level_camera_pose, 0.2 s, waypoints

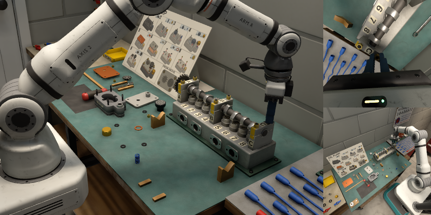R 311 558 963, 0 100 0, 27 0 96, 12. Base. Camera 709, 1 48 88, 100 -1 0
R578640491500600500527500596012 B500500500

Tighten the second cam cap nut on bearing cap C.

R578640491500600500573500568006
